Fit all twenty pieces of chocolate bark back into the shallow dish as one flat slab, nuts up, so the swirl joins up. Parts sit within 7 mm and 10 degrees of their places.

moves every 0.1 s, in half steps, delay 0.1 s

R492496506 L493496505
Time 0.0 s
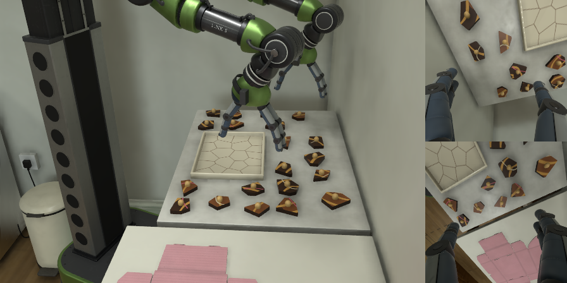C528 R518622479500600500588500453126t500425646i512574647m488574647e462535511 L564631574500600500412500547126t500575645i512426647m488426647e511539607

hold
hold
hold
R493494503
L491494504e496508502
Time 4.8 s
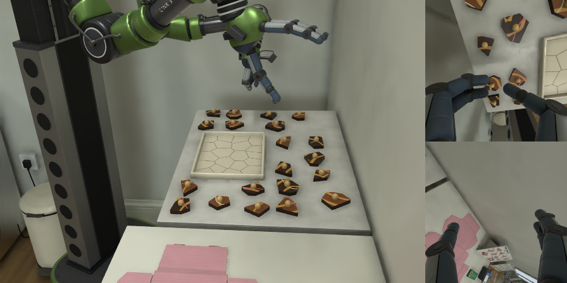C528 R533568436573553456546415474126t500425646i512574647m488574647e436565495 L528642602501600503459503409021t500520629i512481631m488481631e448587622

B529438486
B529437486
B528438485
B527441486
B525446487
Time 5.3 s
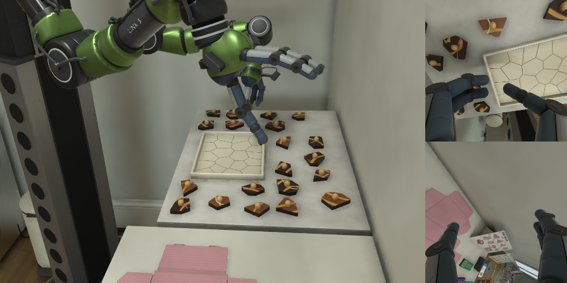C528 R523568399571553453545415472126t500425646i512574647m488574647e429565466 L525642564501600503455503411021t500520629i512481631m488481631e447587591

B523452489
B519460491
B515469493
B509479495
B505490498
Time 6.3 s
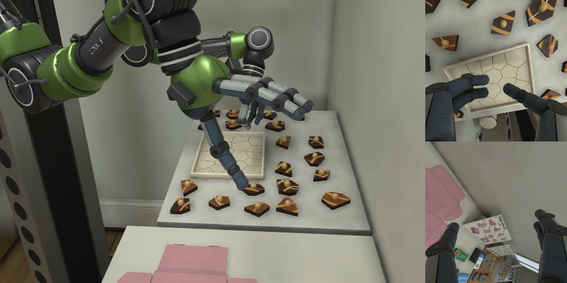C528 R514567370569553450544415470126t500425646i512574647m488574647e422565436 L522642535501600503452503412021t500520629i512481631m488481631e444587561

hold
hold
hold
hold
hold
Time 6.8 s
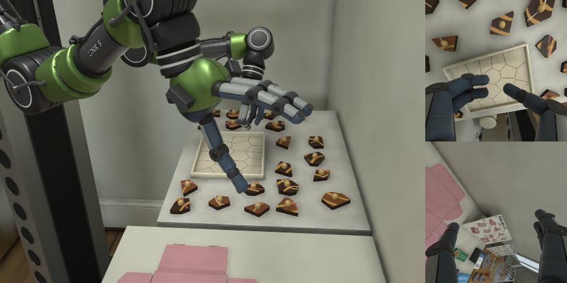C528 R513568369569553451544415470126t500425646i512574647m488574647e422565436 L522642534501600503452503412021t500520629i512481631m488481631e444587561

hold
hold
L497498486
L495498468
L495498438
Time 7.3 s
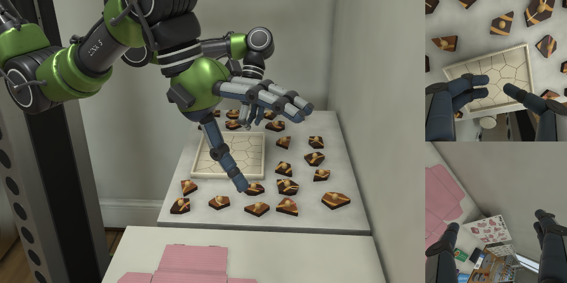C528 R514568369569553451544415470126t500425646i512574647m488574647e422565436 L522642533501600503452503412021t500520629i512481631m488481631e444587561

L493500412
L492508389
L491524376499498498500
L491554383
L492578394
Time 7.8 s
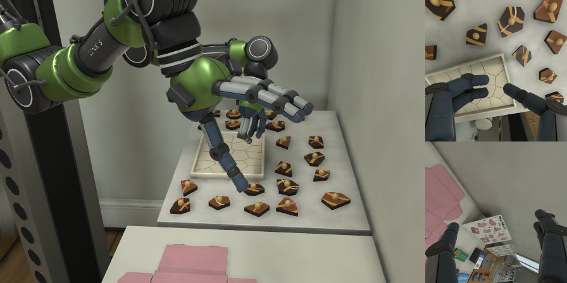C528 R514568370569553451544415470126t500425646i512574647m488574647e422565436 L521644514501600504452504412021t500520629i512481631m488481631e447586558

L492588414
L493580432
L494558453
L496538470
hold
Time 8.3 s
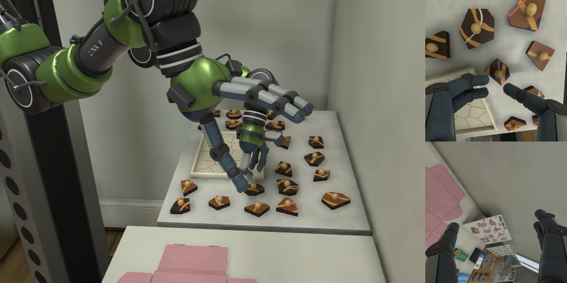C528 R514568369569553451544415470126t500425646i512574647m488574647e422565436 L520661497501600504453504412021t500520629i512481631m488481631e454585552

L499506494
hold
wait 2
L498516501
L499530503
L499538503
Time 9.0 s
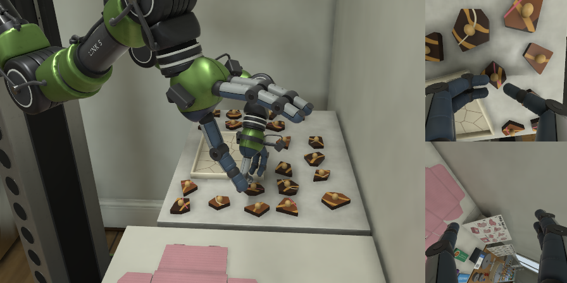C528 R514568369569553451544415470126t500425646i512574647m488574647e421565436 L520663496502600503453503412021t500520629i512481631m488481631e455585552

L499534503
L498526501
L498520501
L498512501
L500506500
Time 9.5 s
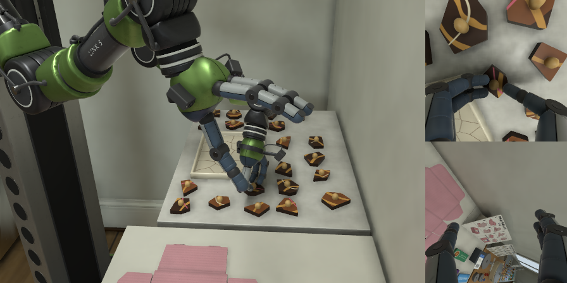C528 R514568369569553451544415470126t500425646i512574647m488574647e422565436 L520669496501600503453503412021t500520629i512481631m488481631e456584551

hold
Lt500501501
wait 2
L498506504
L498510504
Lt500502502
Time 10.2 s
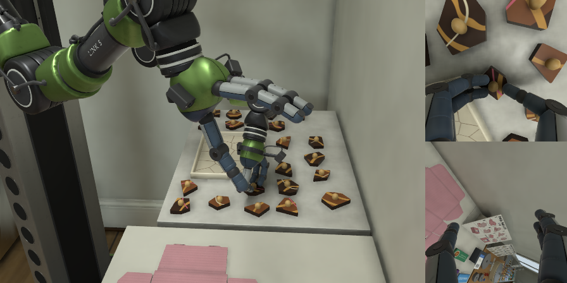C528 R513568369569553451544415470126t500425646i512574647m488574647e422565436 L521670496502600503453503412020t500519629i512481631m488481631e457584550

hold
Lt500503503
hold
Lt500504503
hold
L498504504t500504504
L498498504t500504504
L498494504t500497502i500505500m500505500
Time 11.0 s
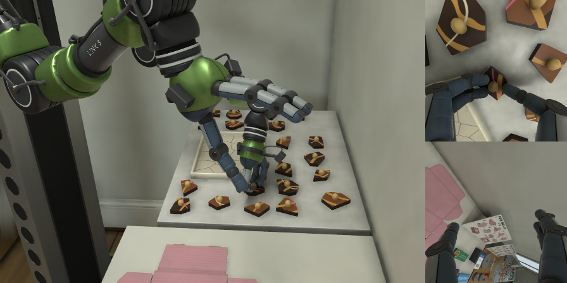C528 R513568369569553451544415470126t500425646i512574647m488574647e422565436 L521670496502600502453503412020t500519628i512481631m488481631e457584550

L497498502t500496501
L497502502t500494500i500505500m500505500
Lt500494500i500505500m500505500
Lt500495500i500505500m500501500
L497502502t500495500i500505500
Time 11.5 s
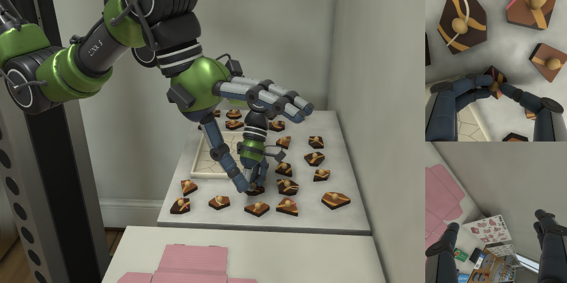C528 R514568369569553451544415470126t500425646i512574647m488574647e422565436 L520669496502600503453503412010t500513630i512487631m488486631e457584551

Lt500499499i500501499m500502499
Lt500498498i500502498m500504498
Lt500497497i500503497m500506497
Lt500495497i500504497
Lt500496498i500504498
hold
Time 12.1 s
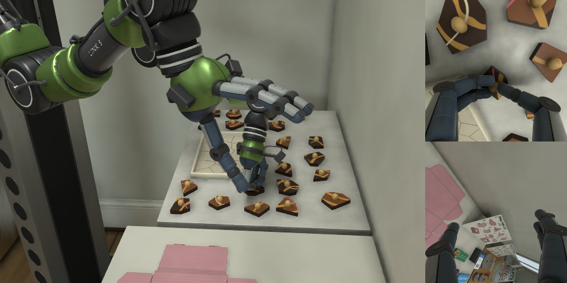C528 R514568369569553451544415470126t500425646i512574647m488574647e422565436 L520670496502600503453503412005t500510628i512489630m488487630e457584551

Li500503499
hold
L498496501
L499484503
L499468503
L499456505
L495452512500496500500
L490454535500484500500
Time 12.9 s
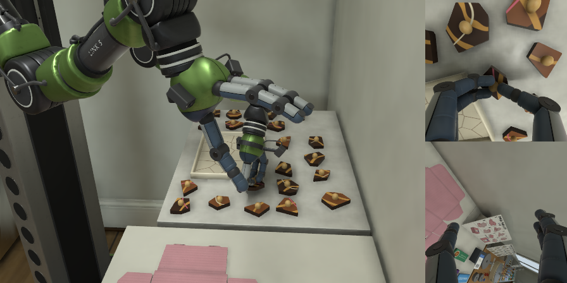C528 R514568369569553451544415470126t500425646i512574647m488574647e421565436 L520664497502600503453503412005t500510628i512489630m488487631e454585552

L484458565500472500500
L477470601500456500500
L470484625500446500500
L463494641500442500500
L459498646500442500500
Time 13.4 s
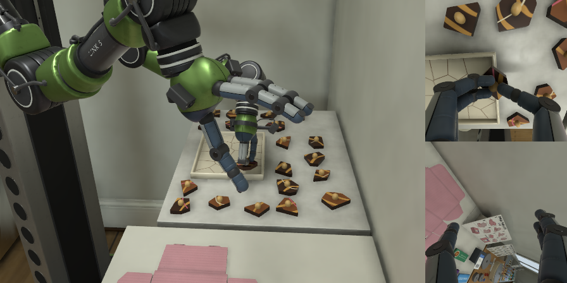C528 R514568370569553451544415470126t500425646i512574647m488574647e421565436 L516658514501600503477503403005t500510628i512489630m488487631e443587559

L456500648502444499500
L452500645502444499500
L446500644502446499500
L443500641503448501500
L437502640503448501500
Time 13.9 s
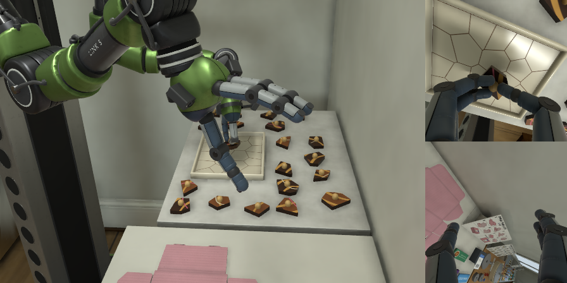C528 R514568370569553451544415470126t500425646i512574647m488574647e422565436 L506658546499600502520502402005t500510628i512489630m488487631e417585562

L435502636503450501500
L438504621503454501500
L447508600503462501500
L460514567503474501500
L476518542
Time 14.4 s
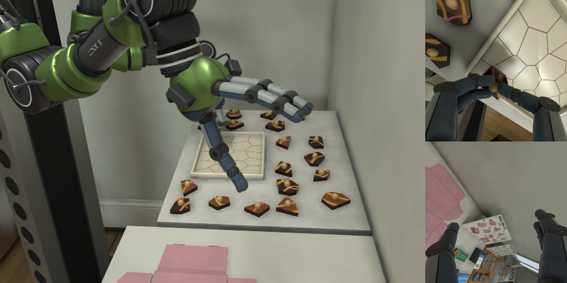C528 R513568369569553451544415470126t500425646i512574647m488574647e422565436 L494659569498600502549502413005t500510628i512489630m488487631e409582550

L489514520503494501500
hold
hold
L498500501502500499500
hold
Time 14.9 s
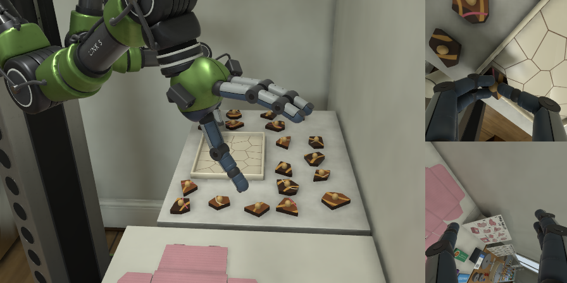C528 R514568370569553451544415470126t500425646i512574647m488574647e422565436 L492661572498600503552504414005t500510628i512489630m488487631e410582549

hold
hold
L499510503497500495500
L501520502494498494500
L499528503494498494500
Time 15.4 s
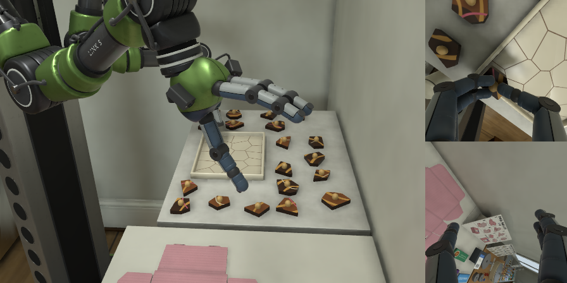C528 R514568369569553451544415470126t500425646i512574647m488574647e422565436 L492662572499600503552503414005t500510628i512489630m488487631e409582549

L501526502
L499522503
L498518504
L498514504
L497510502
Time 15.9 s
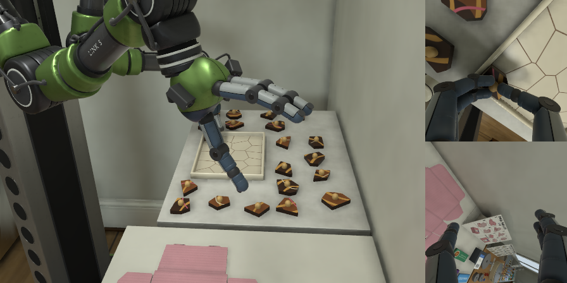C528 R514568369569553451544415470126t500425646i512574647m488574647e422565436 L493667572501600501552500415005t500510628i512489630m488487631e411582548

L497504502
hold
hold
L498500501
hold
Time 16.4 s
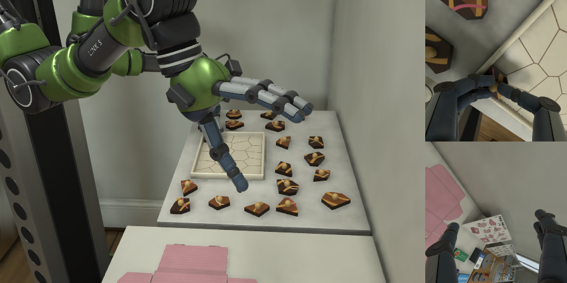C528 R514568369569553451544415470126t500425646i512574647m488574647e422565436 L492668572501600501552500415005t500510629i512489630m488487631e411583548

hold
hold
L498498501t500498499
Lt500499500i500501500m500502500
L498496501t500501500i500499500m500499500
L498494501t500502500i500498500m500498500
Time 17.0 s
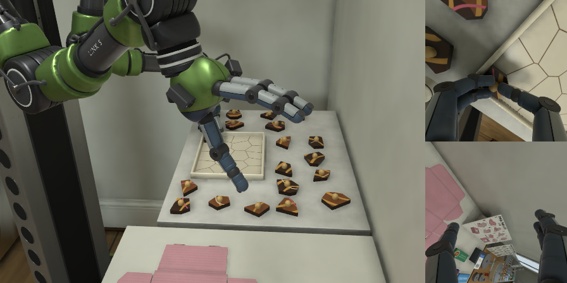C528 R514568369569553451544415470126t500425646i512574647m488574647e422565436 L492668572501600501552500415006t500511629i512489630m488487631e411583548

L498482501t500503500i500496500m500496500
L498468501t500503500
L499460505t500503500m500499500
L499458514t500505500i500496500m500498500
L502468540t500505500i500496500
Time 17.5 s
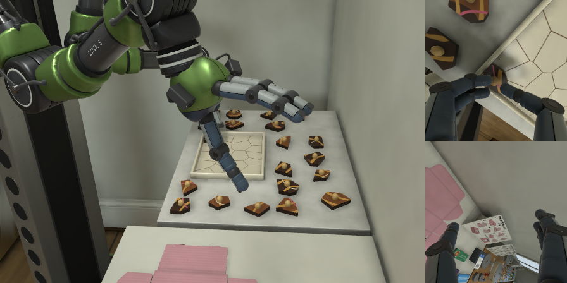C528 R514568369569553451544415470126t500425646i512574647m488574647e422565436 L492662573501600501552500415015t500516629i512485631m488483631e410582547

L503476570
L508488602501500502500
L508494622502500503500
L509498633
L507498637502500503500
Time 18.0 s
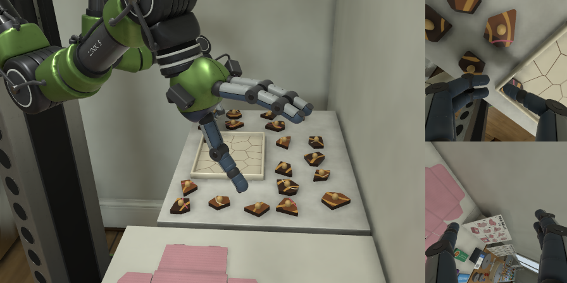C528 R514568369569553451544415470126t500425646i512574647m488574647e422565436 L494659592501600501552500415021t500519629i512482631m488482631e423585549

L507500637502500503500
L505500633
L505504617504500502500
L504508595
L502512564504500502500
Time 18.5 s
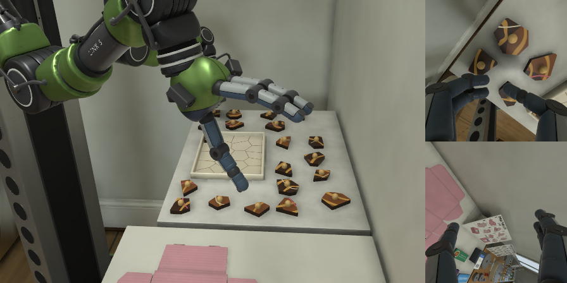C528 R514568370569553451544415470126t500425646i512574647m488574647e422565436 L495660618499600502552502415021t500520629i512482631m488482631e437587563

L501514538
hold
L499506505
hold
L498500501
